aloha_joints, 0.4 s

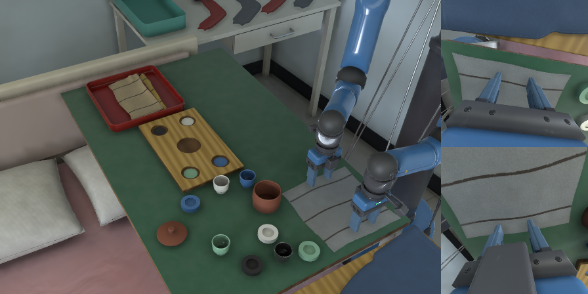R joints -39 15 91 0 -106 -53, 425 61 28, 0 0 -100, 100 3 0, 53. L joints 8 -1 111 0 -110 -96, 420 261 28, 0 0 -100, 100 3 0, 54. Torso joints 637. Base. Camera 1203 822 1097, -36 -65 -67, -88 47 2
[0.132, -0.018, 1.938, 0.001, -1.916, -1.673, 0.58, -0.676, 0.255, 1.595, -0.003, -1.853, -0.923, 0.57, 0.637, 0.000, 0.000, 0.000]

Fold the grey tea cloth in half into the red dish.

[0.137, -0.023, 1.901, 0.001, -1.874, -1.683, 0.58, -0.678, 0.252, 1.558, -0.003, -1.812, -0.921, 0.57, 0.637, 0.000, 0.000, 0.000]
